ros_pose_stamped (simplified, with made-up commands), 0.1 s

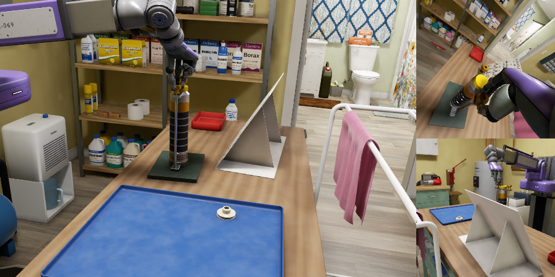R 629 163 286, 0 0 -100, 23 97 0, 19, tips 14 30 122, 24 64 123, 6 64 123, -8 29 63, -17 31 56. Base. Camera 908 -838 503, -17 92 -34, 98 19 5
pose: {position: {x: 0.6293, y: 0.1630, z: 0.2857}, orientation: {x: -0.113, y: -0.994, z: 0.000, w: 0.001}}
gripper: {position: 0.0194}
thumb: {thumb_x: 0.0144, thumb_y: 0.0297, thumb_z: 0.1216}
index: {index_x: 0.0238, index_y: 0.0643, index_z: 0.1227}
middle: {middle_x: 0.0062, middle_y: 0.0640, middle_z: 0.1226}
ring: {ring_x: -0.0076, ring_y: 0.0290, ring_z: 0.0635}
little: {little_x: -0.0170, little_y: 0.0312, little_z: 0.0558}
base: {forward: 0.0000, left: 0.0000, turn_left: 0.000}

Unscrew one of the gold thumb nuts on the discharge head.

pose: {position: {x: 0.6286, y: 0.1630, z: 0.2858}, orientation: {x: -0.153, y: -0.988, z: 0.000, w: 0.001}}
gripper: {position: 0.0198}
thumb: {thumb_x: 0.0144, thumb_y: 0.0292, thumb_z: 0.1221}
index: {index_x: 0.0238, index_y: 0.0654, index_z: 0.1228}
middle: {middle_x: 0.0062, middle_y: 0.0651, middle_z: 0.1227}
ring: {ring_x: -0.0076, ring_y: 0.0290, ring_z: 0.0645}
little: {little_x: -0.0166, little_y: 0.0312, little_z: 0.0565}
base: {forward: 0.0000, left: 0.0001, turn_left: 0.000}
